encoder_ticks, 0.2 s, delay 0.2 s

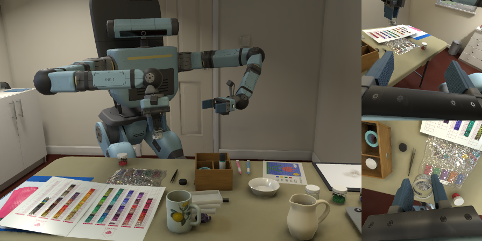R joints 90 48 -89 95 78 -85 69, 671 -314 199, 22 -6 -97, -36 -93 -2, 35. L joints 96 37 -121 102 -145 -42 -135, 552 49 200, -10 -99 0, -99 10 0, 94. Torso joints 188. Camera 1594 -880 505, -78 57 -25, 59 80 -3
3067,2591,1038,3128,2937,1079,2829,35,3141,2474,666,3206,403,1568,515,94,188

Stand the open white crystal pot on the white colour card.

3039,2616,1043,2974,2949,1135,2637,30,3141,2474,666,3206,403,1568,516,94,187
